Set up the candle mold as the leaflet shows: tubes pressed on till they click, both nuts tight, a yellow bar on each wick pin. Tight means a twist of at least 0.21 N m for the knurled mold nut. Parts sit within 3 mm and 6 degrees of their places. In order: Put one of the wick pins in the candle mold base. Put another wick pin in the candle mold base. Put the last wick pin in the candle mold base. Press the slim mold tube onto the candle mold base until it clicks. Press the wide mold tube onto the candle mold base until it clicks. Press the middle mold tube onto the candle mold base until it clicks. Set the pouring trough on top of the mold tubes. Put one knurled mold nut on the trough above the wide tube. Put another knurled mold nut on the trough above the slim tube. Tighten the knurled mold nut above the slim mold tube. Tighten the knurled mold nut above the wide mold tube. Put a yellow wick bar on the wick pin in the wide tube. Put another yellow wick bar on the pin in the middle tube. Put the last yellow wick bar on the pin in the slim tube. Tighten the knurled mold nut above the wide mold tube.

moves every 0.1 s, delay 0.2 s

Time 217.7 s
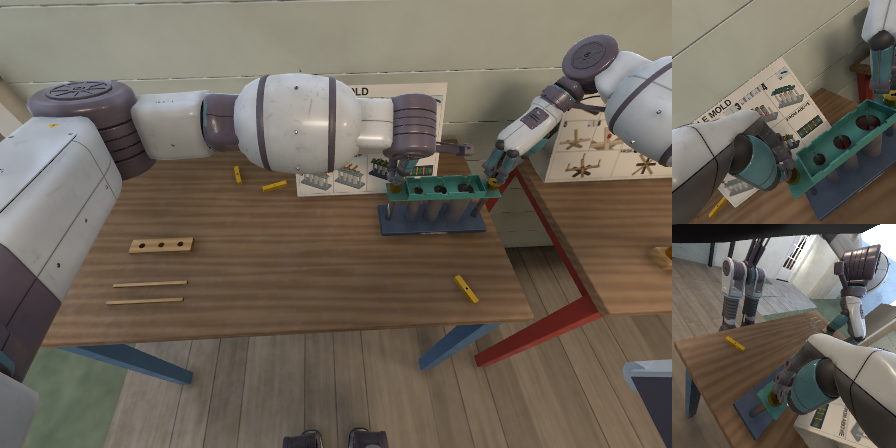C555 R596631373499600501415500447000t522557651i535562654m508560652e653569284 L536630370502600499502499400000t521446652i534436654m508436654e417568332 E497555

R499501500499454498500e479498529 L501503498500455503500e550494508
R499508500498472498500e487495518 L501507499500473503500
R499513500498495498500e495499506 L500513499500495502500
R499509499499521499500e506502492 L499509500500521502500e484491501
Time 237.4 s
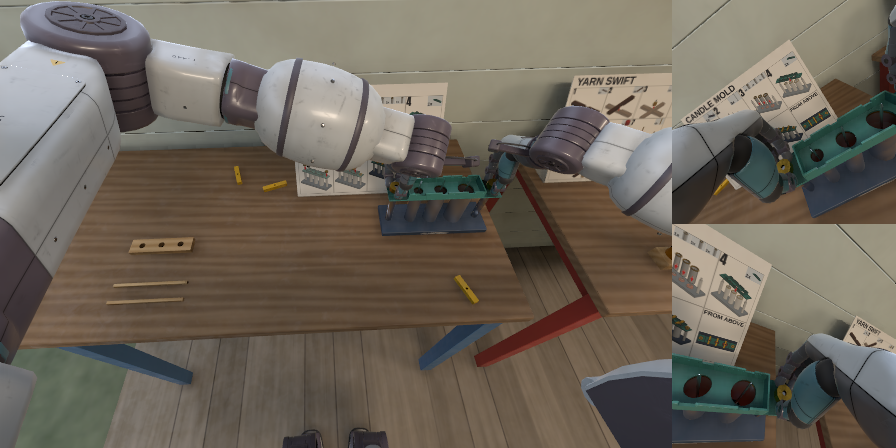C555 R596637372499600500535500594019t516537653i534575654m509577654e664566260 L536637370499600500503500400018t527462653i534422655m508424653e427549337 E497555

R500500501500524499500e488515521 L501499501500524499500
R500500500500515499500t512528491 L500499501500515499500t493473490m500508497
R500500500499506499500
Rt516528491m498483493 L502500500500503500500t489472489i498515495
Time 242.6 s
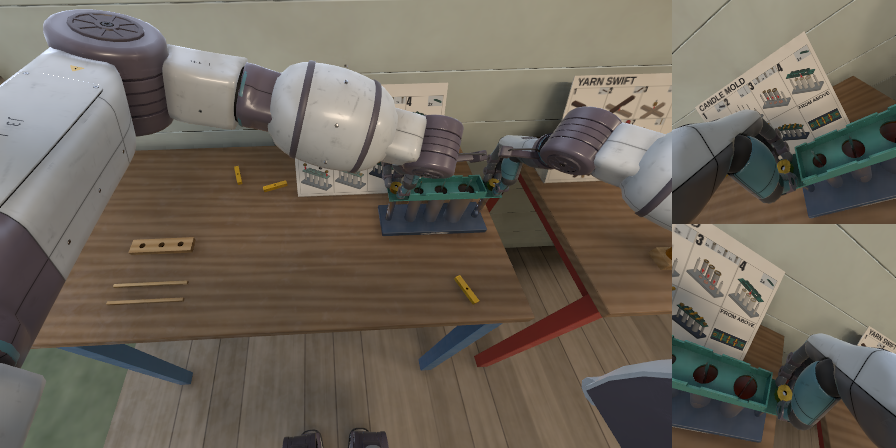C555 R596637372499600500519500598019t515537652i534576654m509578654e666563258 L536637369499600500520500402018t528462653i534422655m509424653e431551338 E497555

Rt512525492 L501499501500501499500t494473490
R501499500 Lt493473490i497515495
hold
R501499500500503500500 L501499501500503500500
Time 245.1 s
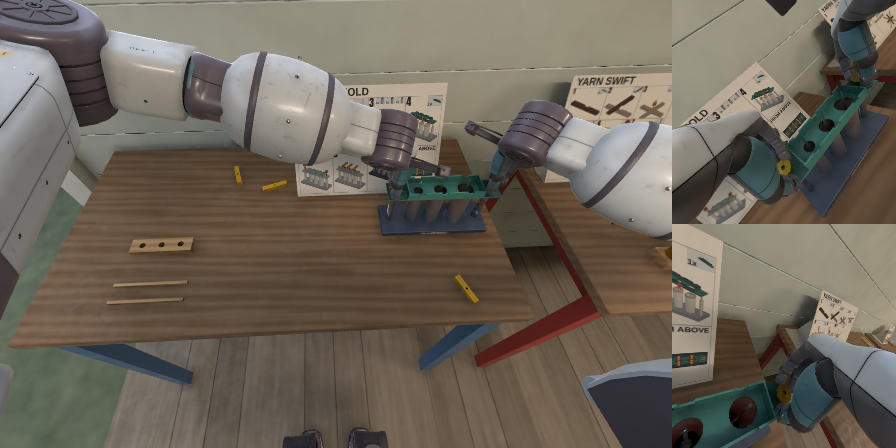C555 R596637372500600500567500574028t516532652i534583654m508579653e659575269 L536637370501600500467501406027t529467653i532420654m509419653e416546335 E497555

Rt505498501m500499500 Lt497500500i503491501
Rt506497501m500499500 Li503490501
Rt506497502
Rt506497502 Li503489502
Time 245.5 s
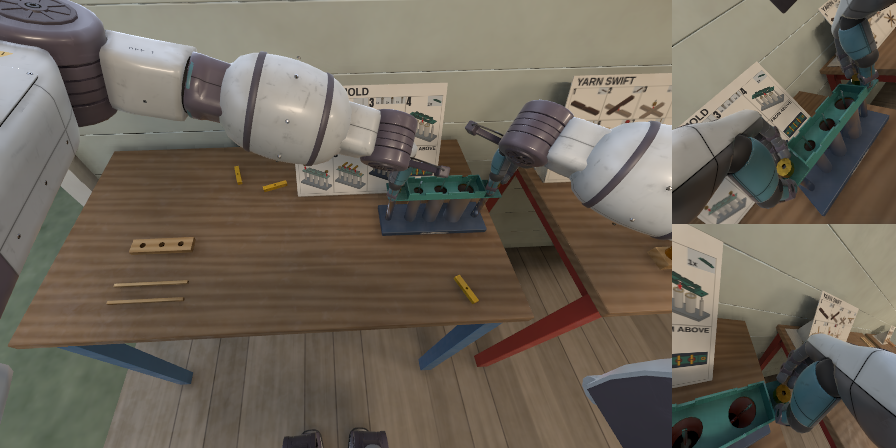C555 R596637372500600500567500574034t518532652i533586655m509586654e659575269 L535637370500600500467501406034t523470653i533417653m509414654e416546335 E497555

R499499501t507496501 Li504489502
R499492501e501494502 Li504489502
R499484501 Li504489502
R500481500t505495501
R501484500 Li503489502
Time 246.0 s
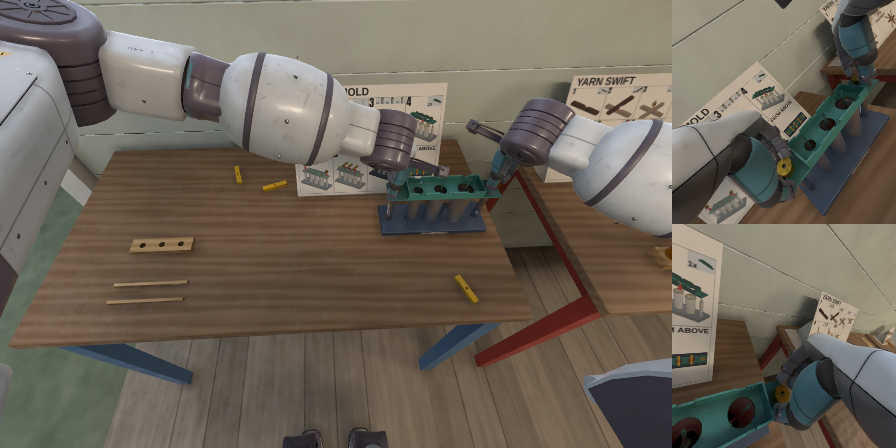C555 R596636372500600500567500575034t522532653i533586655m509586654e659574269 L535637370500600500467501405035t522470653i534416654m509414654e416546335 E497555

R502492500500500500500t497501500 Li503489502
R502498501t496502499
Rt496502499 Li502489501
hold
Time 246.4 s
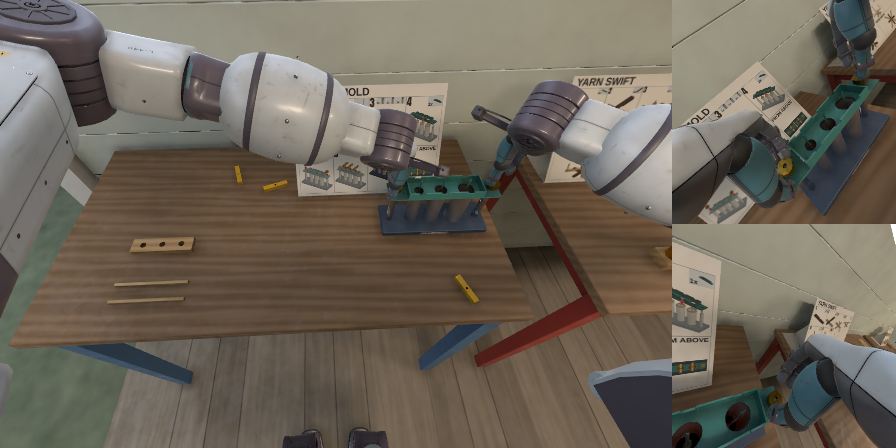C555 R596629373501600500567499575038t525528654i533586655m509586654e660571270 L535637370501600501467501405035t522470653i534415655m509414654e416546336 E497555

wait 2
R502501501
hold
R502501501 Li503488501
R502501501
hold
Li503488502
Rt500499501i500503501m500499500
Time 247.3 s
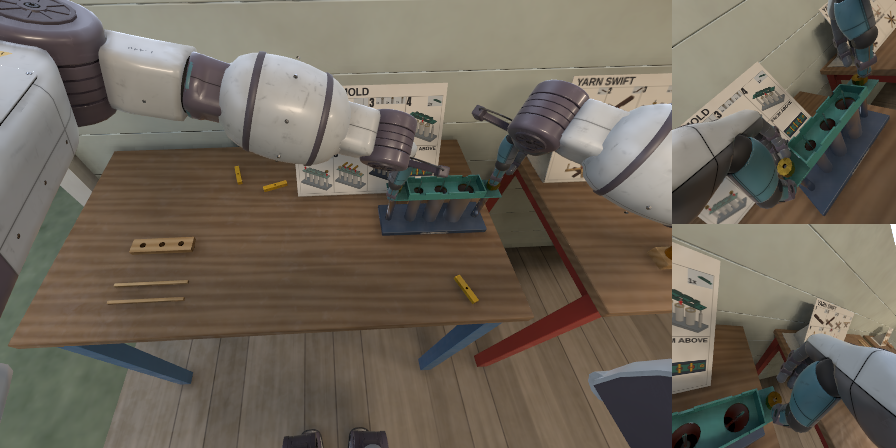C555 R597629373501600500567499575036t522530653i533586655m509586654e660571270 L535637370501600501467501405035t522470653i533415654m509414654e416546335 E497555

Rt499489502i498515502m499488493
Rt499475502i494525502m498471469
Rt501469500i494535498m499472453
Rt501470497i492525497m500485458 Li503489501
Rt500480496i493517496m501496474
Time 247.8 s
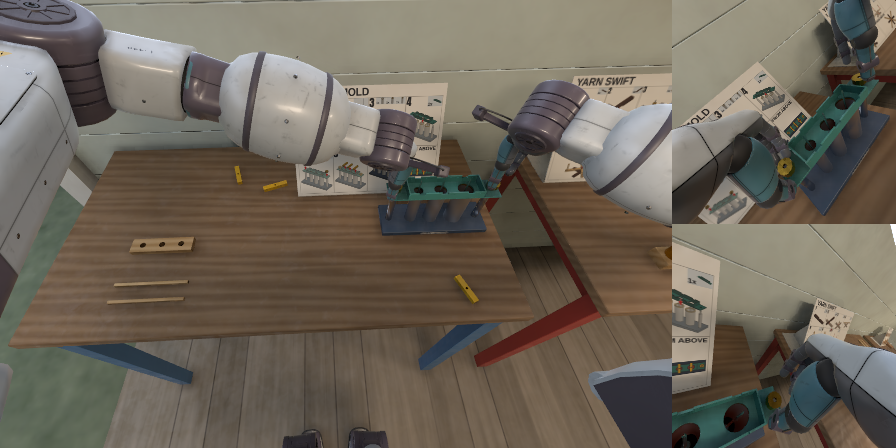C555 R597629373501600500567499575047t521518655i531601657m508570642e660571270 L535637370501600501467501405036t522470653i534414655m509414654e416546335 E497555

Rm501498489
Rm501499493
Rt500498500m500501495 Li503489500
Rm500501497
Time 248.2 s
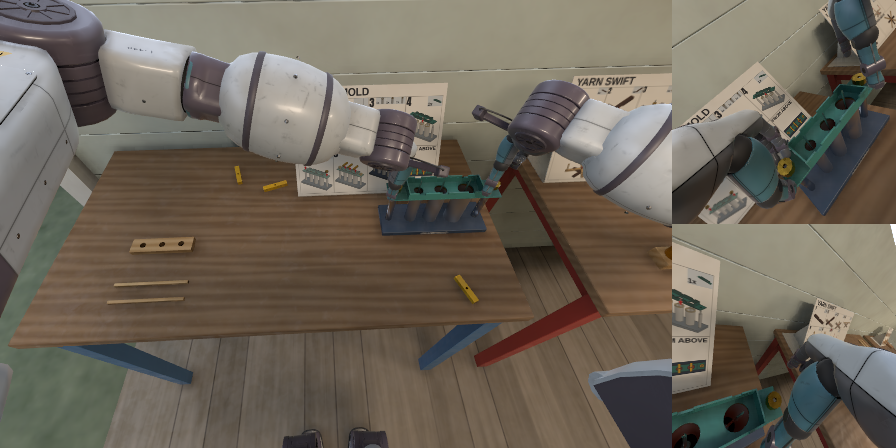C555 R597629373501600500567499575083t521487652i522628653m508553597e660571270 L535637370501600501467501405036t522470653i534414655m509414654e416546335 E497555

hold
hold
R500500497500496499500t500509502i500496501 L503490501
R498499492499491499500t500512501i500493501 L501479500500501501500
R495498486499486499500t500514501i500491501 L496472498502503503500i503492501e497475500
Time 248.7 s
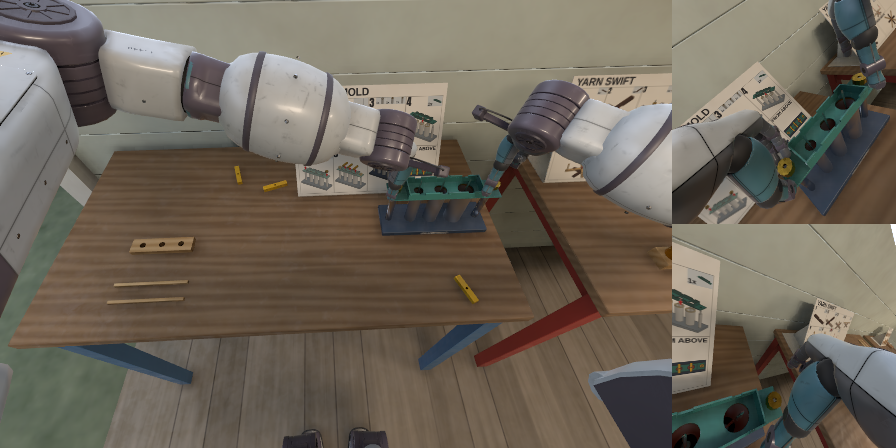C555 R597629373501600500567499575085t521486652i522628653m508554593e660571270 L535637370501600501467501405035t522470653i534414654m509414654e416546335 E497555

R494499482499483498500t500511500i500493499 L490473494503506506500i501500501
R493498480499481498500t500511500i500496498 L484478492504508510500i498508500
R492497481499481498500t500510500 L481484491504509512500i497510499
R492498481499481498500t500510496i499496499 L480489491505510512500
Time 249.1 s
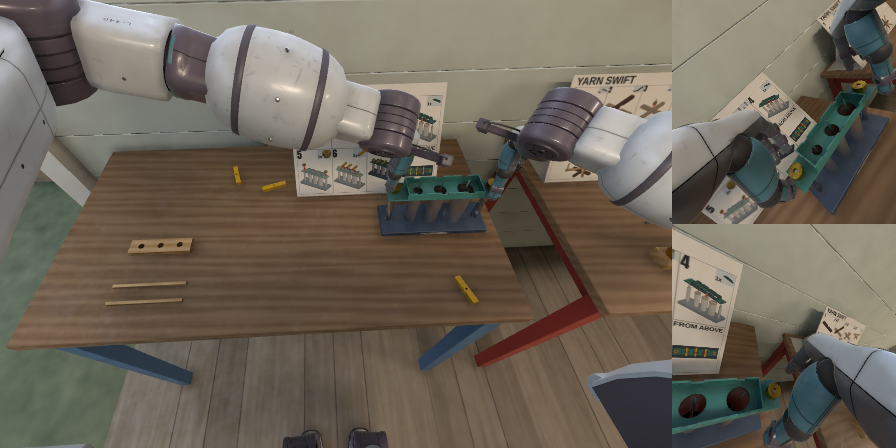C555 R594628367503600499551499586063t521501653i522615657m508554593e662567263 L532627368496600503463502407041t522470653i537403656m509414654e413537334 E497555

R493500481499481498500t501510489i499493500 L480490491505511512500i499504499e496475496
R493499481499481498500t502510484i500490496 L481490491506511512500e497474495
R493499480499481498500t502507487i501490490 L481489490507510512500e498476495
R493499480499481498500t501507490i502490485 L482490490506510511500e497479495
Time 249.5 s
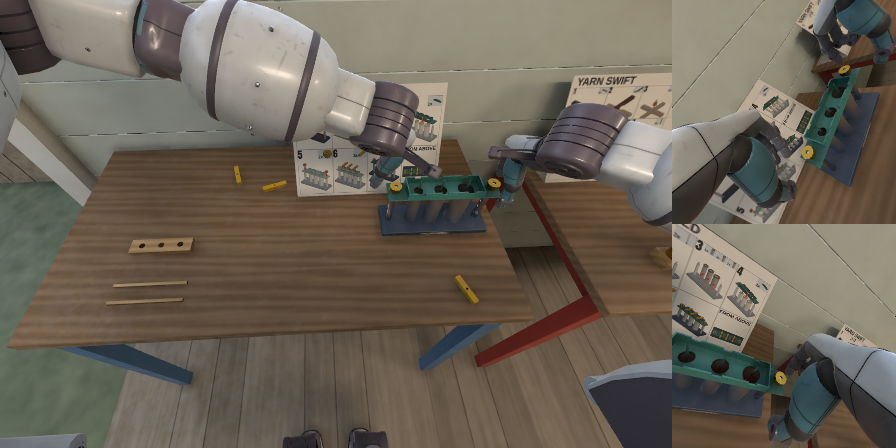C555 R591627358508600500525498597046t522516649i521608655m508554593e667560255 L524621365480597513449501414036t522470653i534413655m509414654e411526333 E497555

R492500480500481499500t501508495i503491485 L483492491506509510500e496482496
R493500481500481498500t500507498i502491491 L486493494505507508500e497485496
R493501481500481498500t500506499i501491496 L490496496503505506500e498490497
R493500481500481498500t500499500i500500499 L495497498e500494498
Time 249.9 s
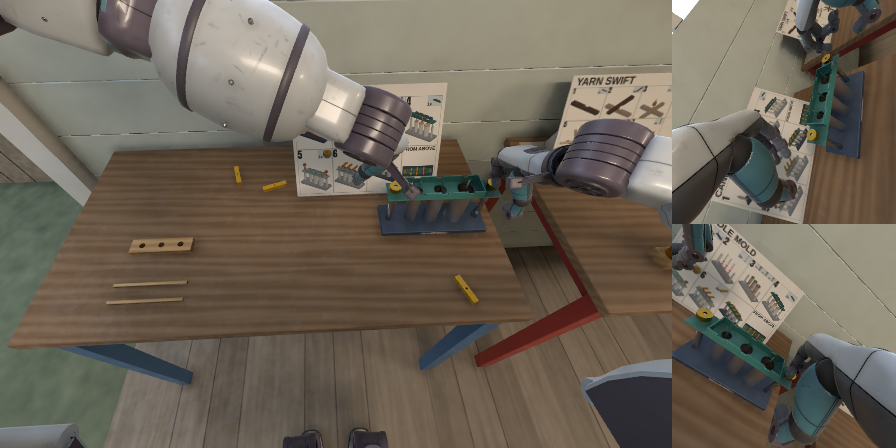C555 R588627350511599502496498600028t524526634i524593639m508554593e669552248 L515616362468591527437501423036t522470653i534414654m509414654e410517331 E497555

R493501480500481498500t501503498i501496498m500500497
R494503482500481498500t500495500i500497500m501500500 L500500500500500500500
R494505483500481499500t500499500m500500501
R495508485500481499500t500502501i500498501
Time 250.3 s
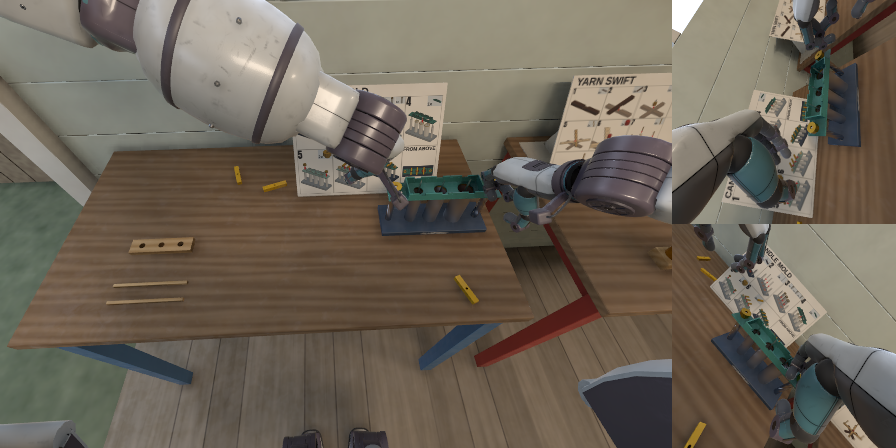C555 R585627343514599506471499596021t524530633i525588635m508554593e671544241 L512615361465588531433500426036t522470653i534414654m509414654e409514330 E497555

R496511487501481498500
R497514490501481498500t500502500i500499500
R497517491501481499500t500506498i501493498m500500497
R498518492502481499500t500501500i500501500m500500499
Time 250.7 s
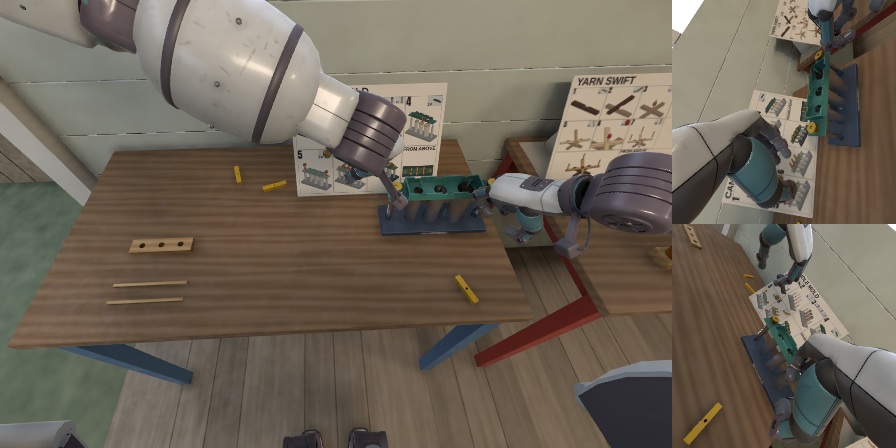C555 R583630335515598512442499581018t524531633i526583635m508554593e672539236 L512615361465588531433500426036t522470653i534414654m509414654e409514330 E497555

R498519492502481499500i500502500m500500501
R498520492502482499500t500499501
R498520492502482499500m500500501
R498519492502481499500
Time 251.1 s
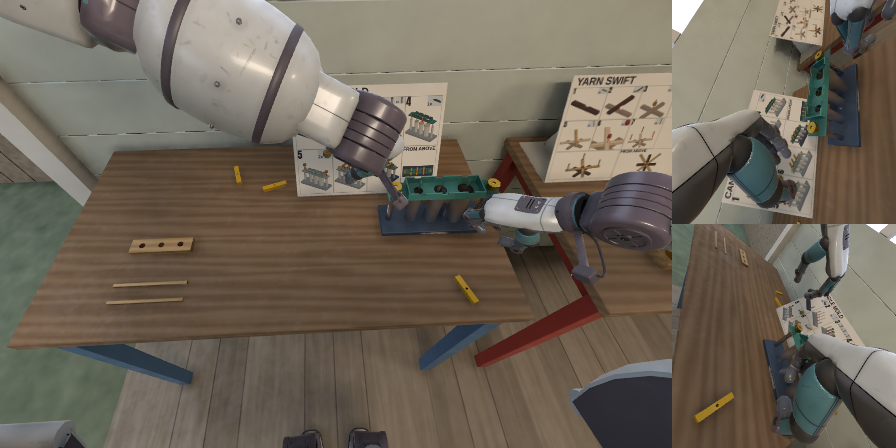C555 R581638332513597519421499561015t524534633i526582635m508554592e672538235 L512615361465588531433500426036t522470653i534414654m509414654e409514330 E497555

R498519492501480499500
R498520492502481499500
R498520493502481499500
R498519493502481499500
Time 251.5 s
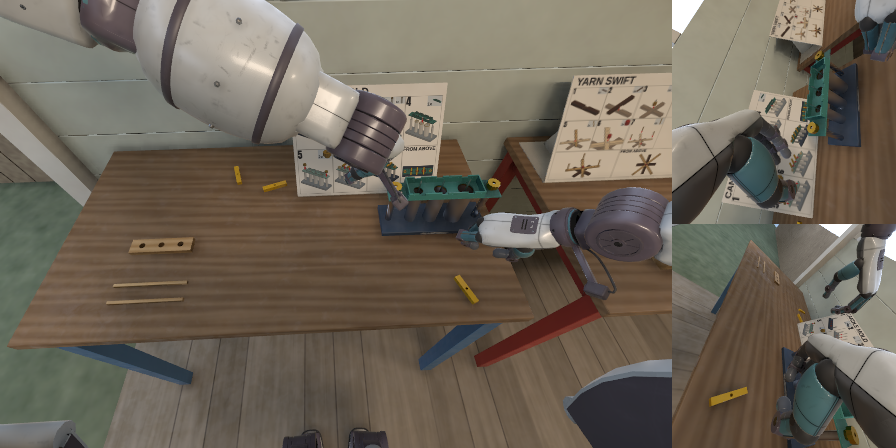C555 R580646328508596526407499536015t524533633i526583635m508554593e672541236 L512615361465588531433500426036t522470653i534414654m509414654e409514330 E497555

R498519492502480499500
R499519492503480500500
R499519492503481500500
R498519493502481500500
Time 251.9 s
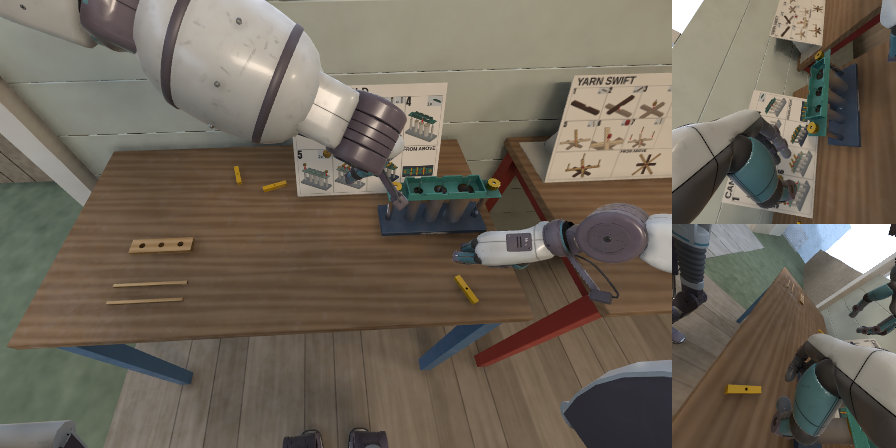C555 R579653326503595530401499513015t524533633i526583635m508554593e671545239 L512615361465588531433500426036t522470653i534414654m509414654e409514330 E497555

R498520493502481500500
R499519493503481500500
R499518494502482500500
R499514495501486500500
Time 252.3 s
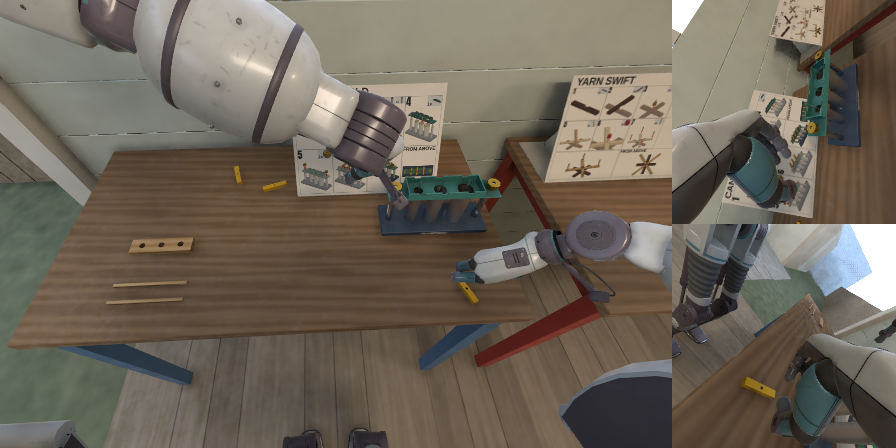C555 R578663322492594534402499480015t524533633i526583635m508554593e670552241 L512615361465588531433500426036t522470653i534414654m509414654e409514330 E497555

R499510496501490500500
R500505498
hold
R500500500
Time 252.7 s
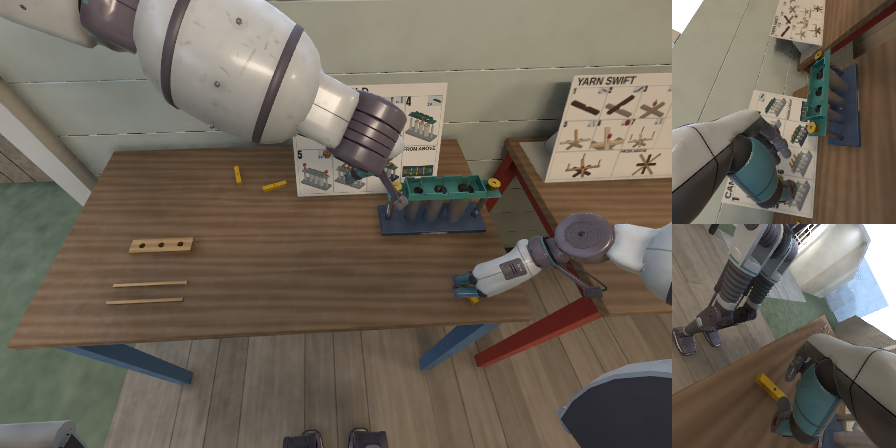C555 R578669320485593534408499461015t524533633i526583635m508554593e669557243 L512615361465588531433500426036t522470653i534414654m509414654e409514330 E497555

hold
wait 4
R499500499
hold
R500500500
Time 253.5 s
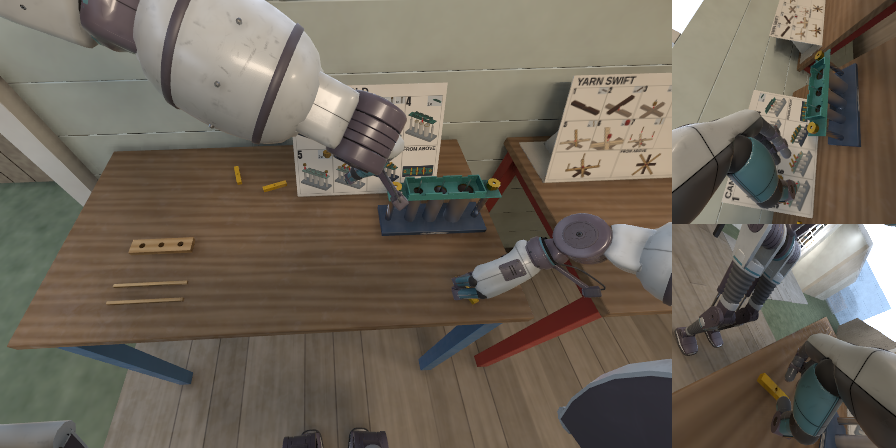C555 R578669319484593534409500459015t524533633i526583635m508554593e669558244 L512615361465588531433500426036t522470653i534414654m509414654e409514330 E497555

hold
R500503500t500503500i500497501
R500510500t500502499i500498500m500500499
R500514500t501507497i501493497m500500497
R500514500t500501500i500499500m501500500e498506505
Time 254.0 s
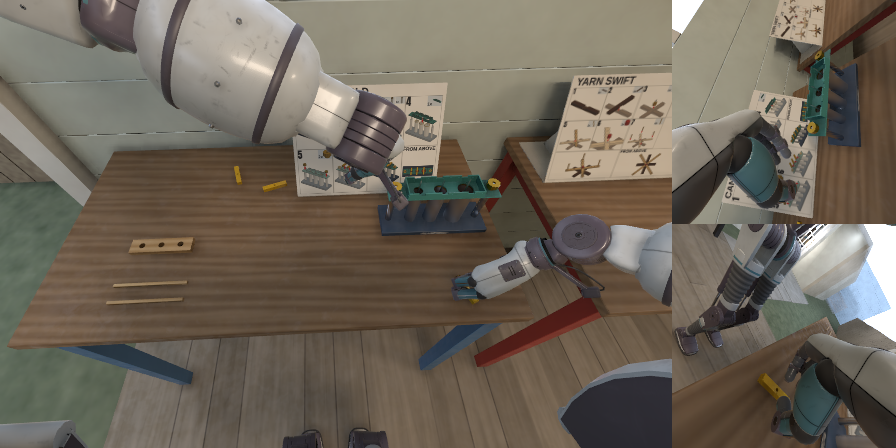C555 R577670319484593534409500458013t524535633i526582635m508554593e669558244 L512615361465588531433500426036t522470653i534414654m509414654e409514330 E497555

R500510500t500502499i501496499m500500499
R500504500t499497502i499502502m500500502
R500502498t500498501
Rm500500501
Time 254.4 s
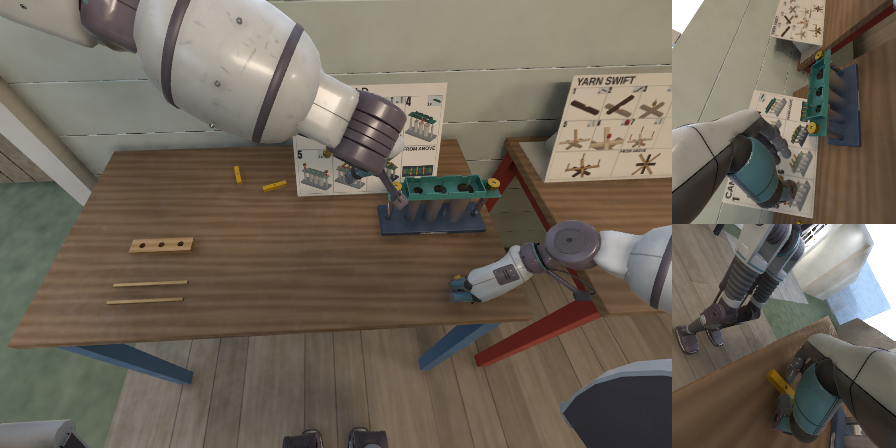C555 R577675320484593534409500459009t525538632i526579634m509554592e669561246 L512615361465588531433500426036t522470653i534414654m509414654e409514330 E497555

hold
R500501500t500504500i500498501
Rt499506500i500496501
hold
Rt500503500i501496501
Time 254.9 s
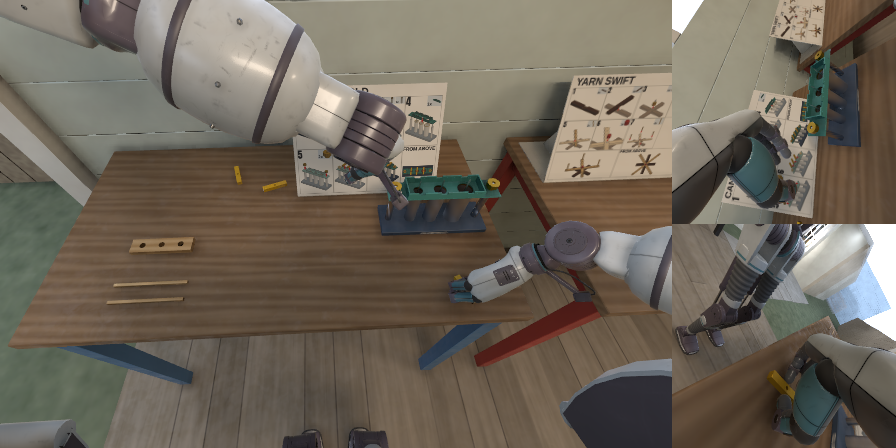C555 R577676319484593534409499459010t524536633i526578634m509554593e669561246 L512615361465588531433500426036t522470653i534414654m509414654e409515330 E497555

R501501501t500502500i500495500
Rt500502500
Rt500499499i500500499
Rt501501498i501499499m500500498
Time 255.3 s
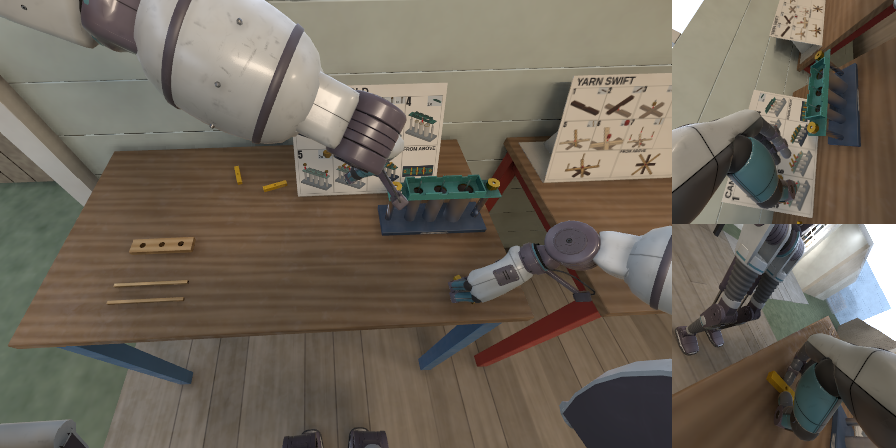C555 R577675319484593534409499459002t524542633i527574635m509554593e669561246 L512615361465588531433500426036t522470653i534414654m509414654e409514330 E497555

Rt501504497i501496498m500499496
hold
R500496499t500505499i500496499m500500496
R500489499t500503500i500498500m500500496
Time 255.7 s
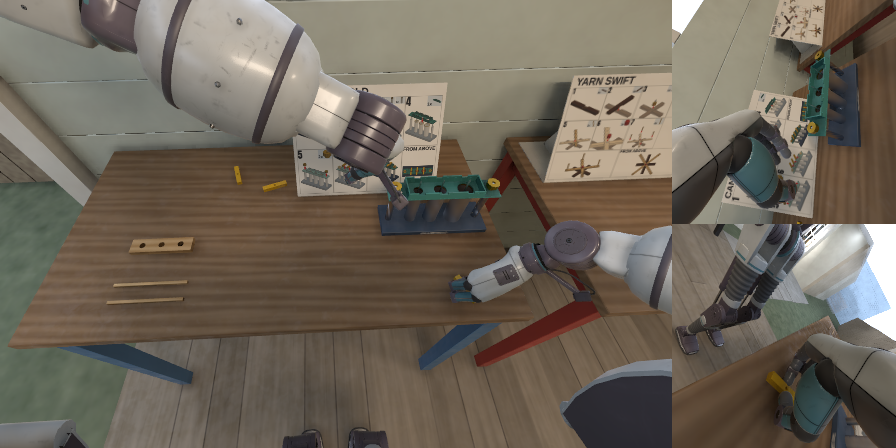C555 R577675320484593534409499459002t524542632i527573634m509554592e669561246 L512615361465588531433500426036t522470653i534414654m509414654e409514330 E497555

R500484500t500501500i500499500m500500496
R500483500m500500496
R500487500m500501497
Rt501502499i500497499
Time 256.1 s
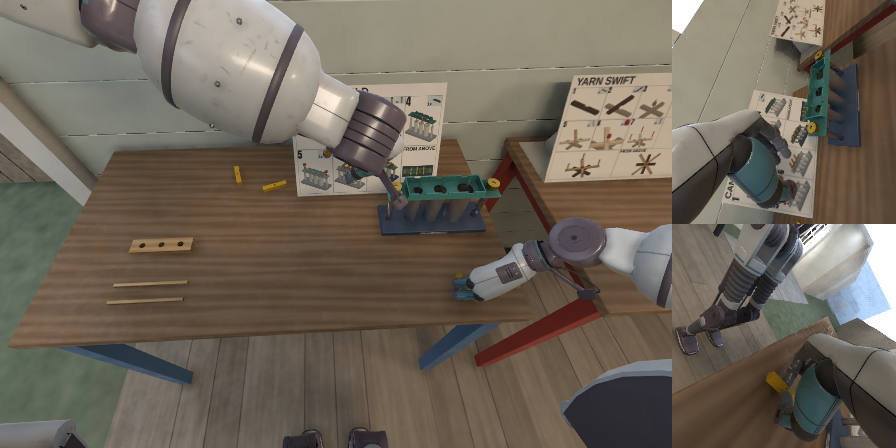C555 R577671319484593534409500459000t524542633i527573635m509554586e669558245 L512615361465588531433500426036t522470653i534414654m509414654e409514330 E497555

R500499501
hold
hold
R500489505500501500500
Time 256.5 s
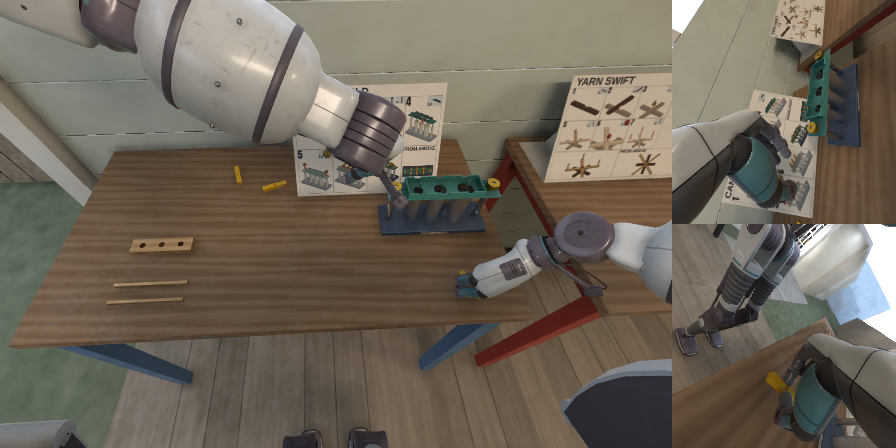C555 R577668319484593534409500459001t524542633i527572635m509555583e670556244 L512615361465588531433500426036t522470653i534414654m509414654e409514330 E497555

R500478511500503500500
R501467516500506500500
R501461519499507501500
R501457524499508501500
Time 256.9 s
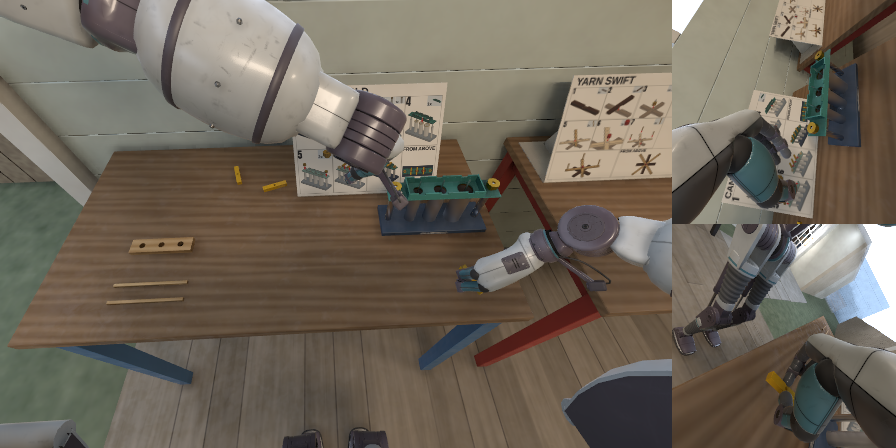C555 R577663322485593535408500460001t524542633i527572635m509555583e670555244 L512615361465588531433500426036t522470653i534414654m509414654e409514330 E497555

R501458528499508501500m500500501
R501461533500509501500t500502500
R501465538500509502500t500503500
R502471542500509502500t500504499m500500499
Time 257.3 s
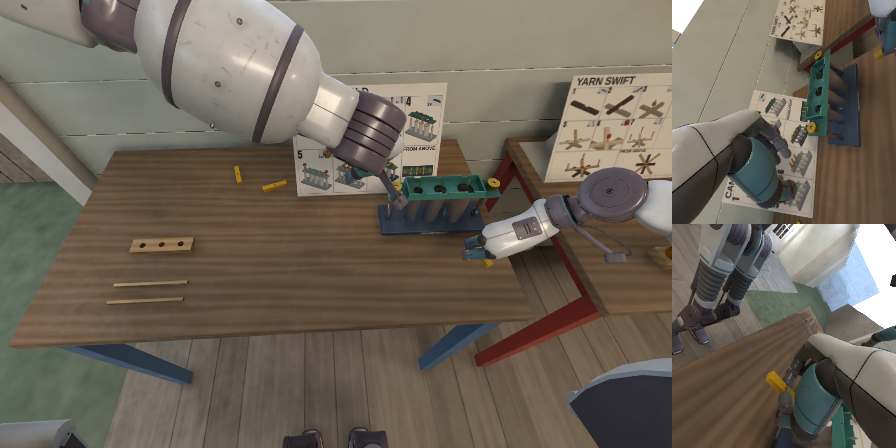C555 R578648330488593535405499470001t524542633i527572635m509555583e670550243 L512615361465588531433500426036t522470653i534414654m509414654e409514330 E497555

R502477546500508501500t500503499
R502483548500508501500
R502486549500508501500t501503499e492518527
R502489548500508500500i501496498m500501499
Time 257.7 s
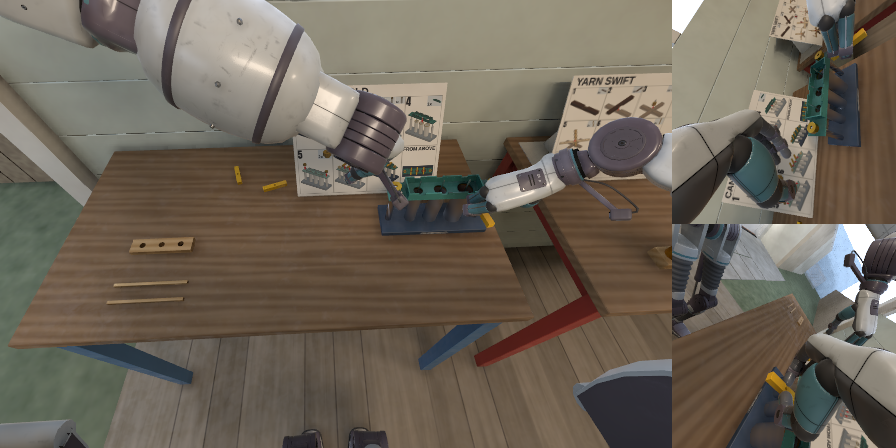C555 R579633350491593536401496484001t524542633i527572635m509555583e669554249 L512615361465588531433500426036t522470653i534414654m509414654e409514330 E497555

R501493543500508500500i501497499m500501498
R500504529501505500500i501496498
R501514513501502500500t501504498m500500498
R501513503501501500500t501505498m500500498
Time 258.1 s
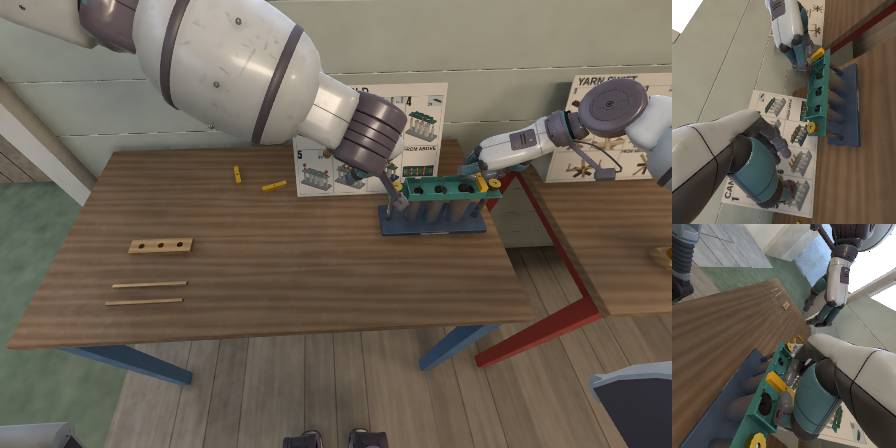C555 R580628367493593536400495494001t524542633i527572635m509555582e665562260 L512615360465588531433500426036t522470653i534414654m509414654e409514330 E497555

Rt500504498
Rt500502499i500498499
Rm500500502
Rm500499503
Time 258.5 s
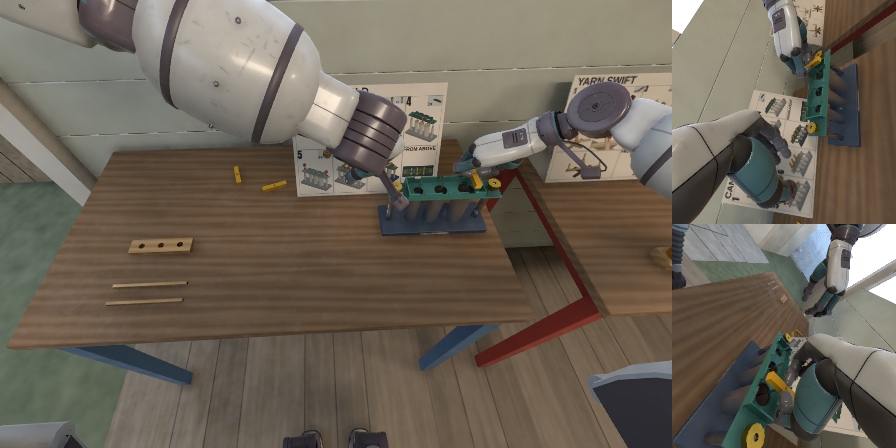C555 R580632374494593536400495498001t524542633i527572635m509556579e663565262 L512614360465588531433500426036t522470653i534414654m509414654e409514330 E497555

Rm500499503
R500501500501500500500m500500502
R499502500501501499500
R499503500501501499500
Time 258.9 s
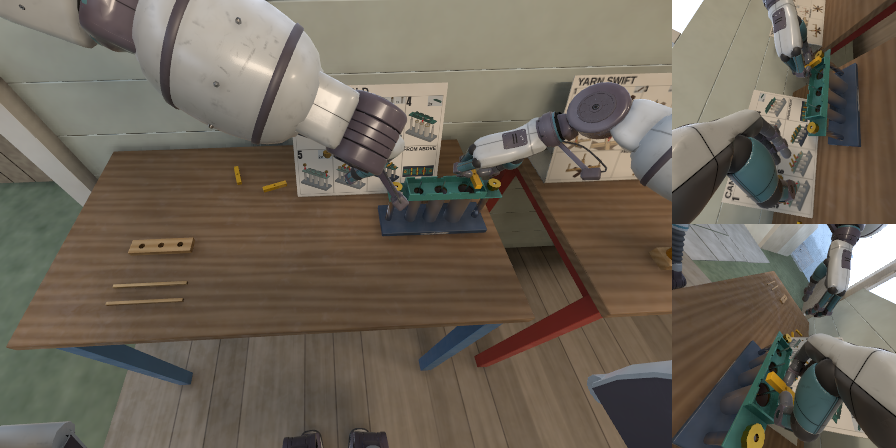C555 R580632373495593536400495498001t524542633i527572635m509555581e664565262 L512615360465588531433500426036t522470653i534414654m509414654e409514330 E497555

R500505500501501499500
R500508500
R500510500
R500508500
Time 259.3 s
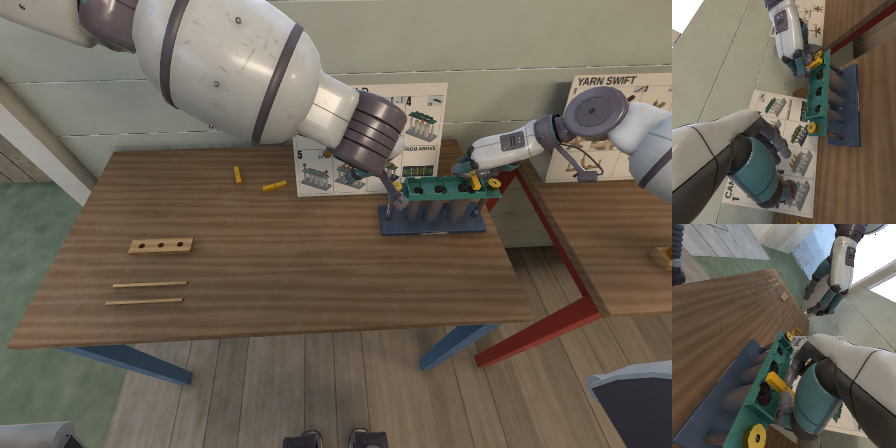C555 R580633374496592538400496499002t524542633i527572635m509555583e664565262 L512614360465588531433500426036t522470653i534414654m509414654e409514330 E497555

hold
hold
hold
hold
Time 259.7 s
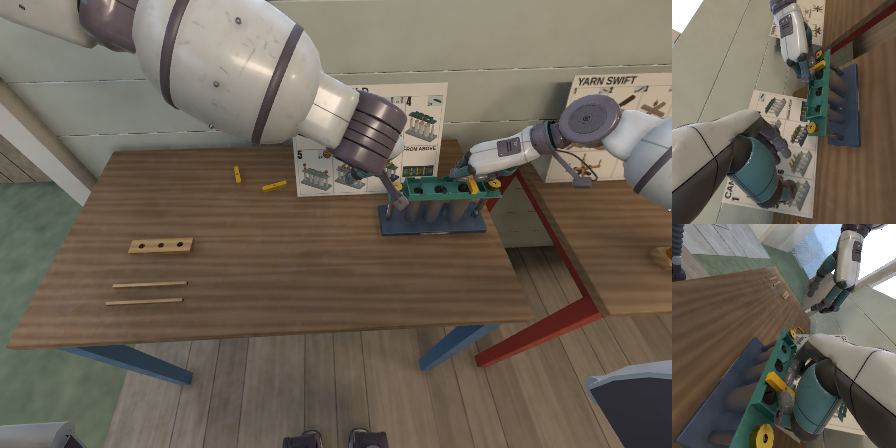C555 R580636373496592538400496499002t524542633i527572635m509555583e663566262 L512615360465588531433500426036t522470653i534414654m509414654e409514330 E497555

R500502500
R500504499501501500500
R500506499
R501506500
R501504500
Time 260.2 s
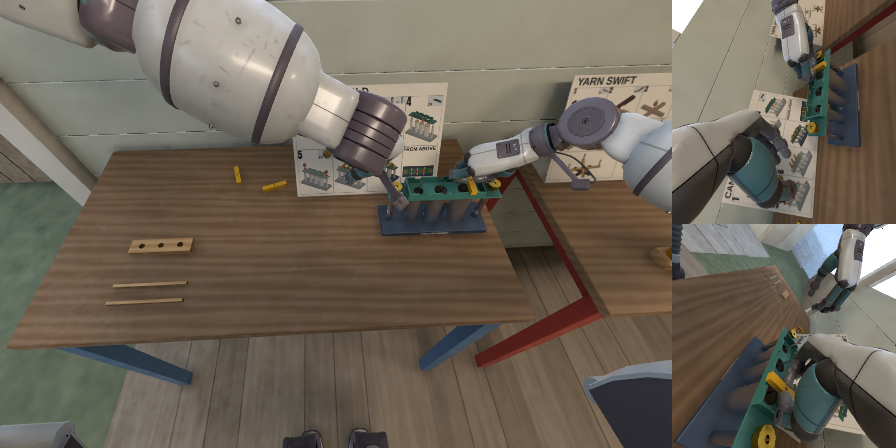C555 R580637373497592539400496500002t524542633i527572635m509555583e664566261 L512615360465588531433500426036t522470653i534414654m509414654e409514330 E497555

R500502500
hold
hold
Rt500502500m500500501
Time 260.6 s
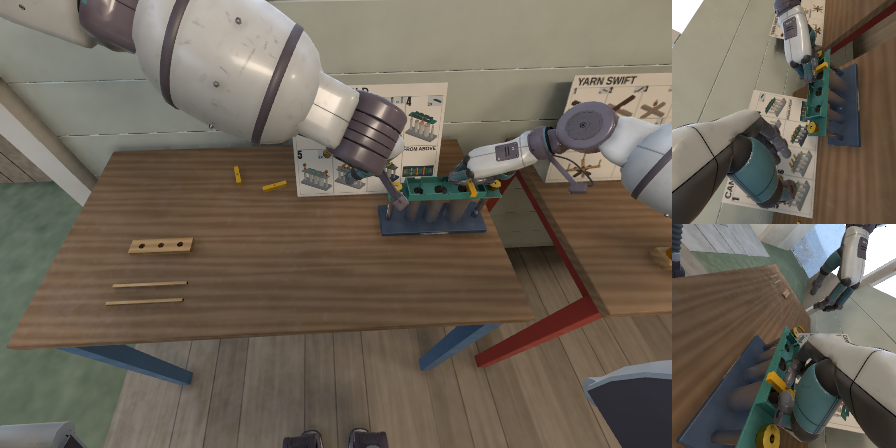C555 R580639373497592539400496500002t524542633i527572635m509555583e663567261 L512615360465588531433500426036t522470653i534414654m509414654e409514330 E497555

Rt500501500i500499500m500500501
Rt500499500i500501500m500500499
Rm500500499
Rt500499500i500501500
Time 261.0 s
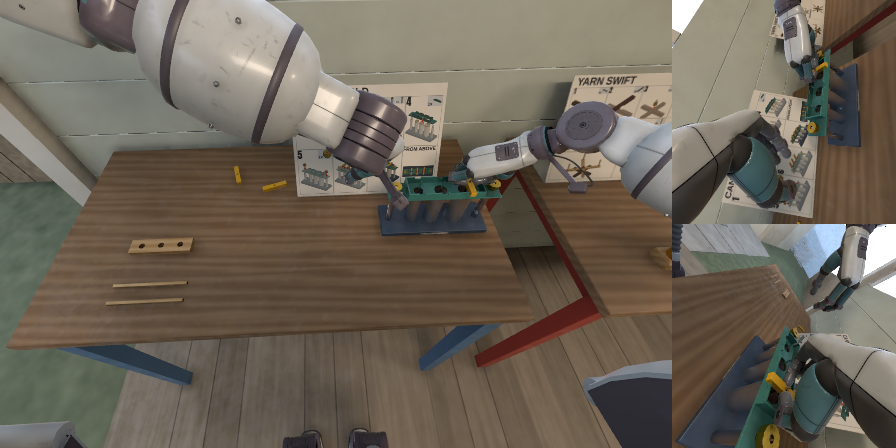C555 R580639373497592539400496500002t524542633i527573635m509555584e663567261 L512614360465588531433500426036t522470653i534414654m509414654e409514330 E497555

Rt500499500i500501500
Rt500497500i499503500
Rt500497500
Ri499503500m500500503
Ri500502500m500499506
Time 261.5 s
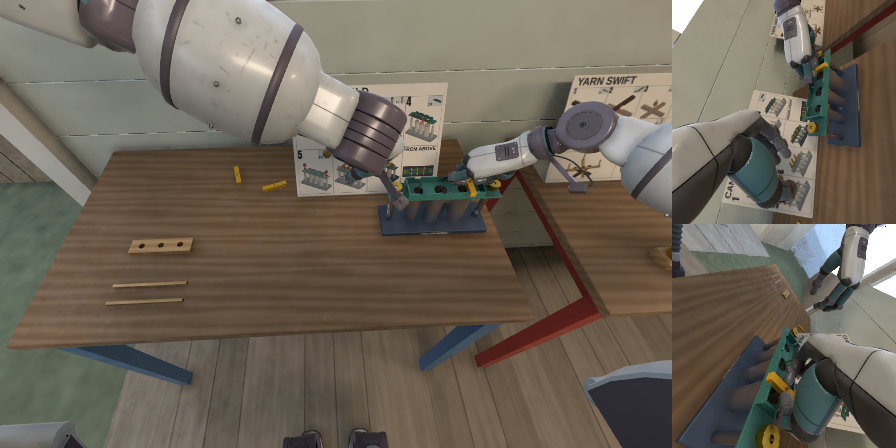C555 R580639373497592539400496500004t524540633i527574635m509555583e663567261 L512615360465588531433500426036t522470653i534414654m509414654e409514330 E497555

Rt501500500m500500507
Rm500500505
Rm500500503
hold
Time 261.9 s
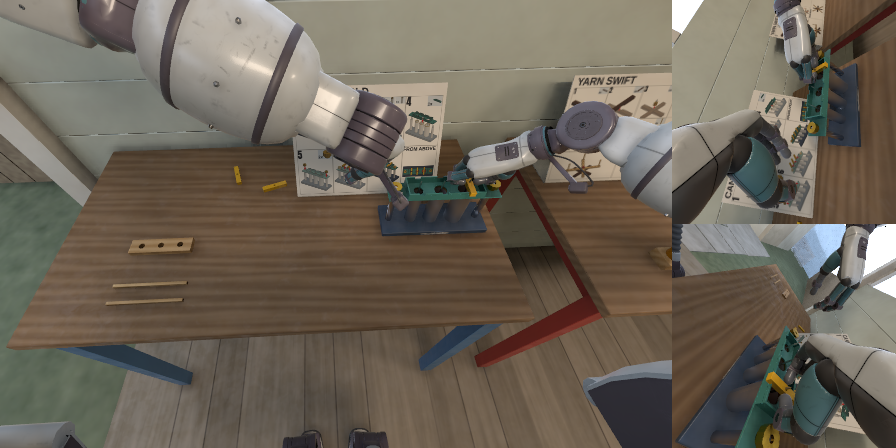C555 R580639373497592539400496500008t524538633i526578635m509554588e663567261 L512615360465588531433500426036t522470653i534414654m509414654e409514330 E497555

hold
Lt500501500i500498501m500501500
Lt499510502i498487503m499509495
Lt500524502i495474502m499526473
Lt500534500i491465499m499528454
Lt501528498i494473497m498517454
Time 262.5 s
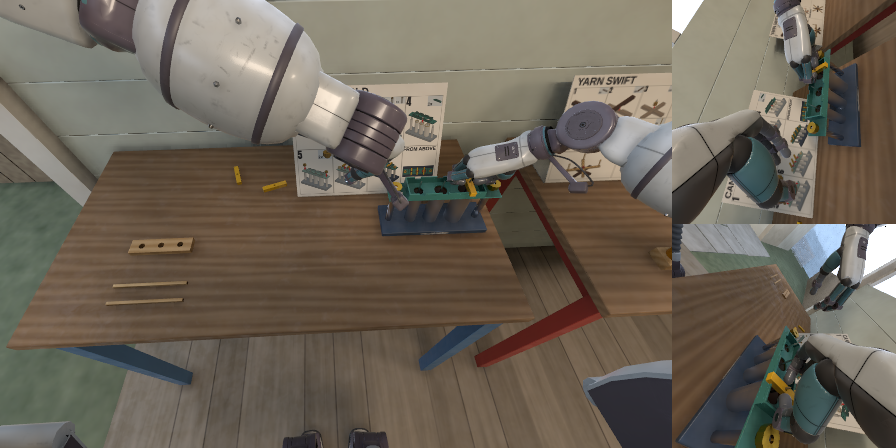C555 R580639373497592539400496500008t524538633i526578635m509554591e663567261 L512615360465588531433500426039t521473654i533410656m508417653e409514330 E497555

Rt500501500 Lt500521496i495483496m501505469
Li497493497m501502490
Li496497499m501501493
hold
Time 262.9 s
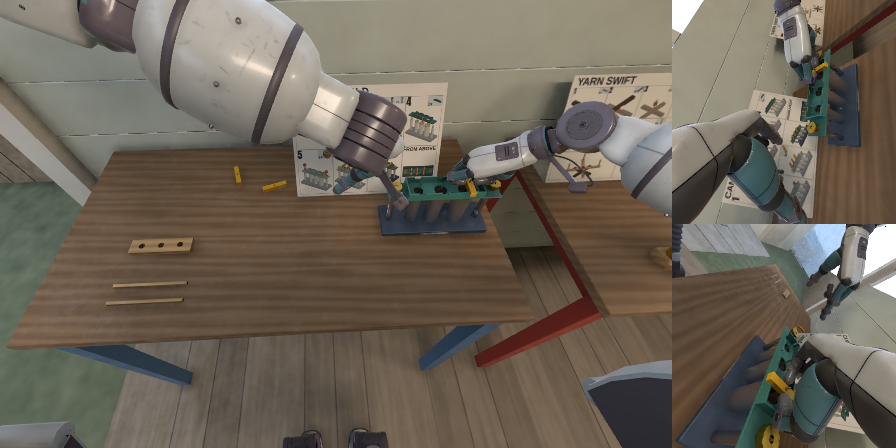C555 R580639373497592539400496500008t524538633i526578635m509554591e663567261 L512615360465588531433500426079t522508653i526374654m507445600e409514330 E497555

hold
Rt500499500
R500499500 Lt500493502i499507502
R500490500 L496503501500498500500t500490502i499511502
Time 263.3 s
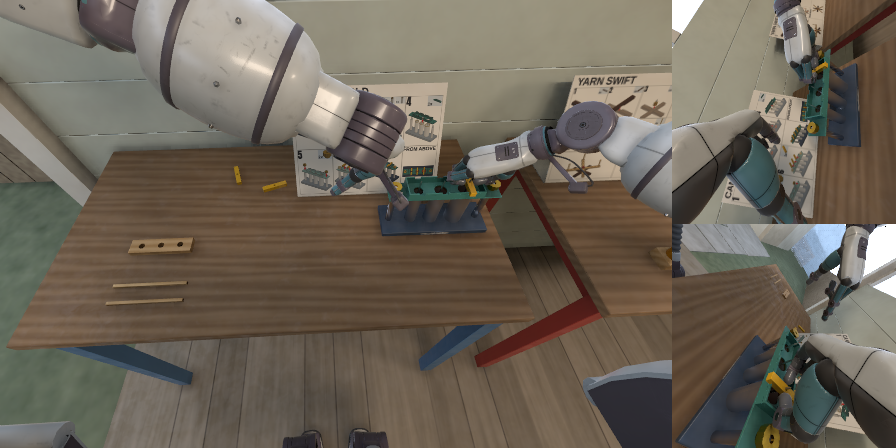C555 R580639373497592539400496500007t524539633i526578635m509554591e663567261 L512615360465588531433500426085t521514652i522371653m508446593e409514330 E497555

R501478500 L490507502500496499500t500487501i499513501
R509476498501505499500m500500501 L484510503500494499500t500488500i500511500
R520481496501511499500 L480513503500493499500t500490500i500510500e490508497
R528490494502515499500m500500501 L477516503499491499500t500490500i500510500e488510497
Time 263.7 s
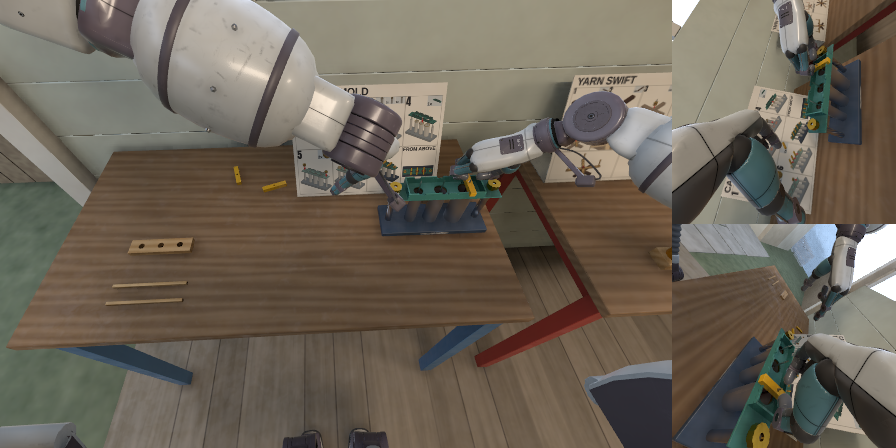C555 R580633373497592539400497501008t524538633i526578635m509554591e664565261 L509616361465589530436500423066t521502653i521384655m508446593e407516330 E497555

R534498493502517499500m500500501 L474517504499490498500t500491499i500510495e485512496
R535506492502518499500 L472520504499490498500t501490494i502510489
R534504493502519499500 L472519506500489499500t502489486i503509484
R534503493502519498500 L472518506499489499500t502490483i503508486
